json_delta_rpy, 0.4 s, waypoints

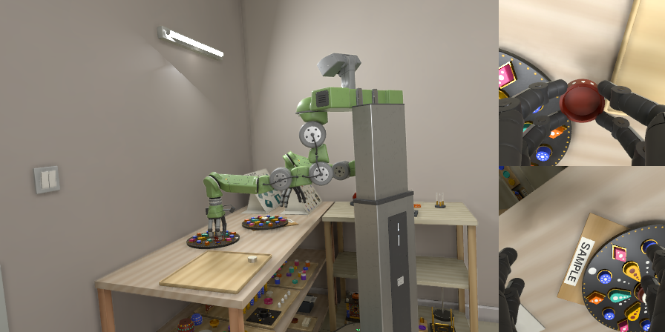R 495 -55 118, 0 0 -100, 0 100 0, 126, tips 18 -74 147, 18 74 147, -18 74 147, -18 -74 147. L 411 509 66, -1 0 -100, -64 77 1, 29, tips 19 23 146, 18 -22 146, -18 -23 146, -18 23 146. Base. Camera -940 1307 497, 80 -60 -7, -60 -80 -7

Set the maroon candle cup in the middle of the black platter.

{"right": {"position": {"x": -0.2, "y": -0.7, "z": 0.4}, "rotation": {"roll": 0.1, "pitch": 0.0, "yaw": 0.0}}, "left": {"position": {"x": 113.9, "y": -48.2, "z": -10.0}, "rotation": {"roll": 0.0, "pitch": -0.6, "yaw": -0.3}, "grip": 0.12, "thumb": {"thumb_x": -0.3, "thumb_y": -10.5, "thumb_z": -3.7}, "index": {"index_x": 0.0, "index_y": 15.0, "index_z": -5.0}, "middle": {"middle_x": 0.0, "middle_y": 14.1, "middle_z": -4.0}, "ring": {"ring_x": 0.0, "ring_y": -15.6, "ring_z": -4.9}}, "base": {"forward": -0.1, "left": 0.1, "turn_left": 0.0}}
